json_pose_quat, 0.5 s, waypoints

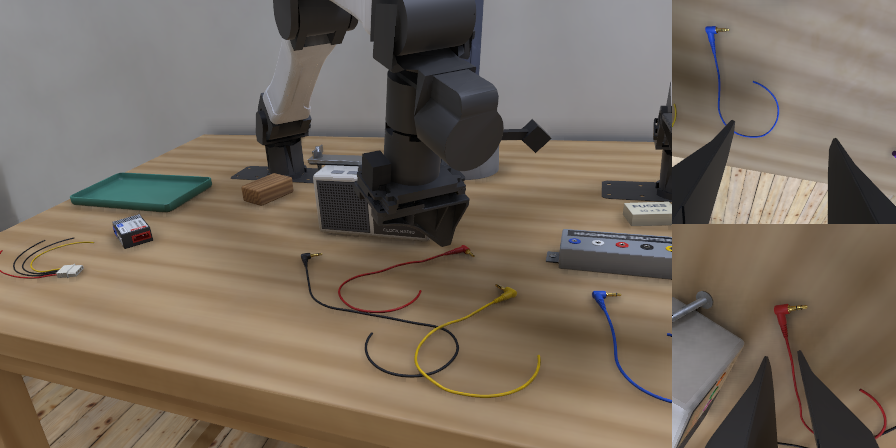R 313 34 37, -18 -17 -97, 72 65 -24, 22. L 399 295 126, 4 1 -100, -4 100 1, 75. Camera 895 183 318, -83 -40 -40, -39 92 -10
{"right": {"position": [0.313, 0.034, 0.037], "rotation": [0.047, -0.404, -0.906, 0.114], "gripper": 0.022}, "left": {"position": [0.399, 0.295, 0.126], "rotation": [0.022, -0.022, 0.999, 0.005], "gripper": 0.075}}

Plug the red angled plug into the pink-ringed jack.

{"right": {"position": [0.311, 0.036, 0.033], "rotation": [0.046, -0.413, -0.902, 0.116], "gripper": 0.018}}
